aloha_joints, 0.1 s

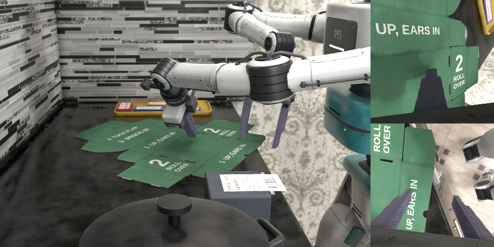R joints 97 22 -99 130 -95 88 47, 312 -70 909, 14 -8 -99, -86 49 -16, 85. L joints 81 2 -89 53 -60 69 -161, 493 -140 903, -26 -59 -76, -30 -70 64, 0. Torso joints 353. Base. Camera 539 1078 1291, -2 -96 -28, -100 2 0
[1.412, 0.034, -1.552, 0.918, -1.044, 1.205, -2.813, 0.00, 1.694, 0.387, -1.729, 2.261, -1.665, 1.528, 0.819, 0.66, 0.353, 0.000, 0.000, 0.000]

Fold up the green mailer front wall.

[1.394, 0.026, -1.557, 0.904, -1.052, 1.194, -2.827, 0.00, 1.694, 0.388, -1.729, 2.261, -1.665, 1.528, 0.817, 0.66, 0.353, 0.000, 0.000, 0.000]
